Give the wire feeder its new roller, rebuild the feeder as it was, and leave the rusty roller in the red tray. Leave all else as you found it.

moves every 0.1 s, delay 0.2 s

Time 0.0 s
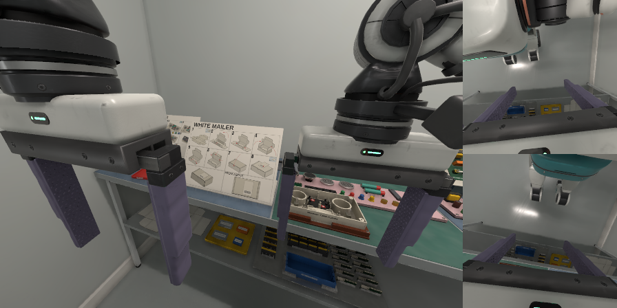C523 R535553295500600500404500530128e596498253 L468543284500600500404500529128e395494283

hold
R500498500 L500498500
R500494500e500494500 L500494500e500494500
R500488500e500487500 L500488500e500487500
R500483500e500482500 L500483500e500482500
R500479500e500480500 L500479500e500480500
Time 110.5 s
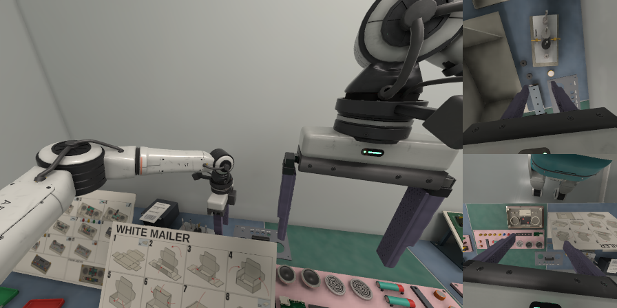C523 R535553295500600500404500530128e596498253 L495614352499600500522500598060e430531318

L534526482500497500500
L525532487500497500500
L514528493500498499500
L505519498500499499500
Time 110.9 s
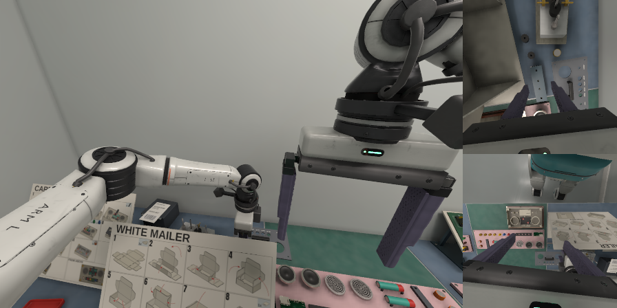C523 R535553295500600500404500530128e596498253 L510625344499600500517500599060e443537319

L501510500
hold
hold
L499500500
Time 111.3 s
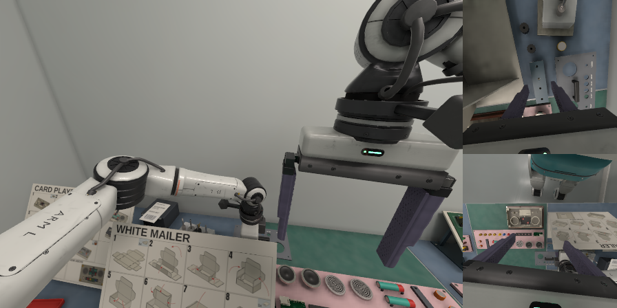C523 R535553295500600500404500530128e596498253 L512630343500600500516500599060e444540319

hold
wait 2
L499507499
L499516499
L499525500
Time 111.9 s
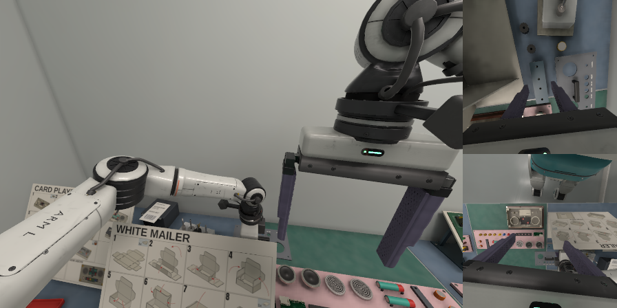C523 R535553295500600500404500530128e596498253 L511630343500600500516500599060e444540319

L500528501
L500524500
L500517500500500500460
L500509500500500500460
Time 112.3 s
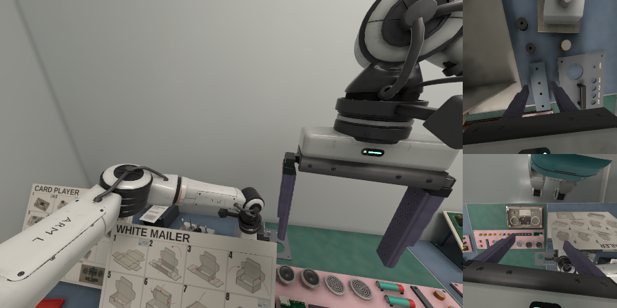C523 R535553295500600500404500530128e596498253 L511641343500600500516500599060e446547319

L500503500500500500460
hold
hold
L500499500500499500460
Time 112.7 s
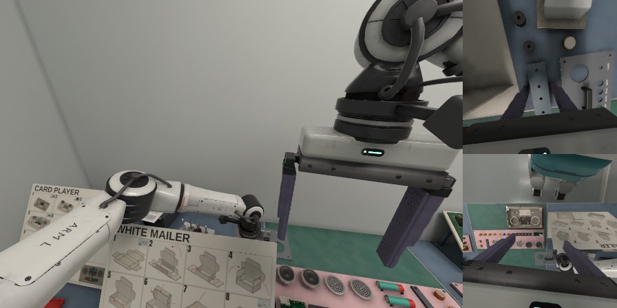C523 R535553295500600500404500530128e596498253 L511645343500600500516500599051e446548319

hold
hold
hold
hold
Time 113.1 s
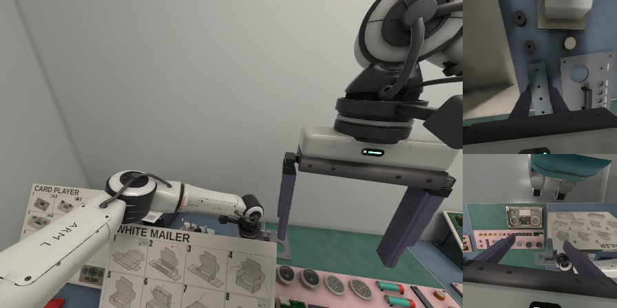C523 R535553295500600500404500530128e596498253 L511645343500600500515500599039e446548319

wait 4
L500490500
L500480500
Re500500500 L499469501500501500500e494479501
L496461502500503500500
L491454505500503500500
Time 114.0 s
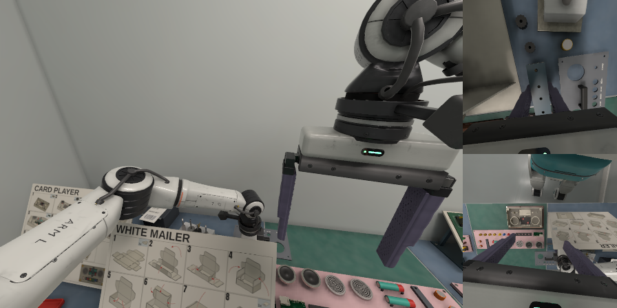C523 R535553295500600500404500530128e596498253 L511637343500600500516500599039e445543319

L483453509500503500500
L473458515499503500500
L465466519499503500500
L459476523500503500500
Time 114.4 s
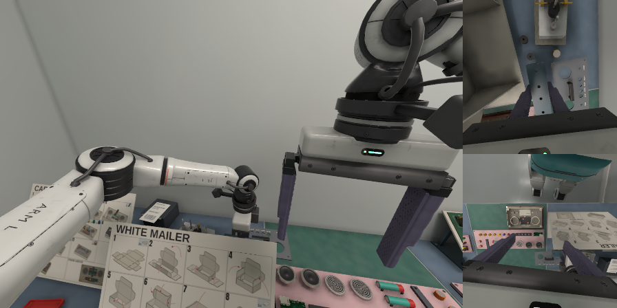C523 R535553295500600500404500530128e596498253 L503617348500600500521500598039e436533319

L456485525500504500500
L455492526500503500500
L454497526500503501500
L454499526501503501500
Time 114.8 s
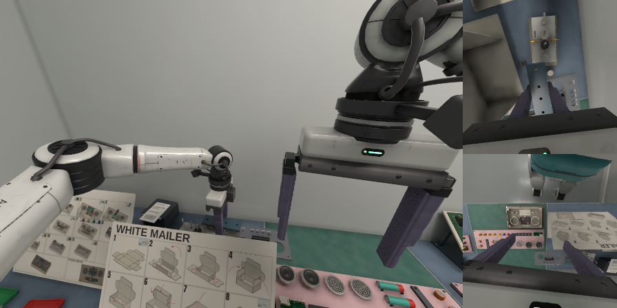C523 R535553295500600500404500530128e596498253 L484610358501600500526500597039e422531317

L456501524501503500500
L463504520500503500500
L471506516
L483507510501501501500
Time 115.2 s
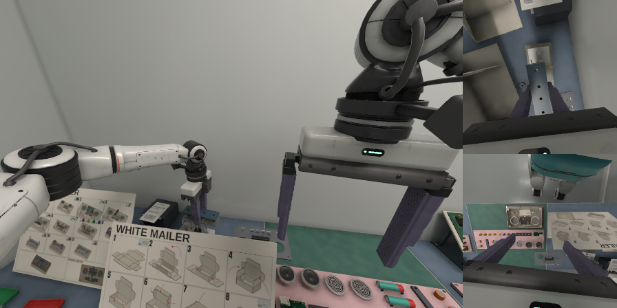C523 R535553295500600500404500530128e596498253 L465611369501600500530500595039e414533315

L493507505
L498505501
L500502500
hold
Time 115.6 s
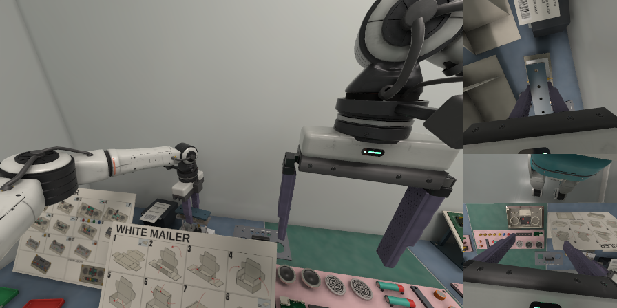C523 R535553295500600500404500530128e596498253 L460614372500600500531500595039e413535314

hold
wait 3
L500500500
L499502500500501500500
L499504500
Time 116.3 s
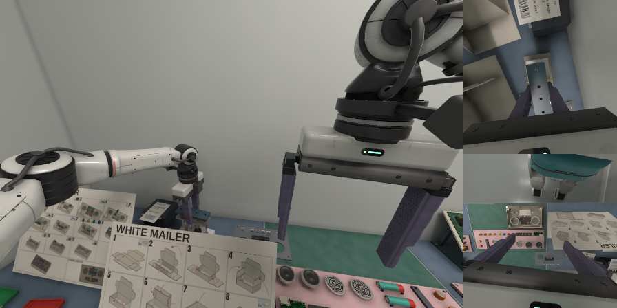C523 R535553295500600500404500530128e596498253 L460615372500600500531500595039e413535314

L499504501
L500504500
L500504500500501500500
L500505500
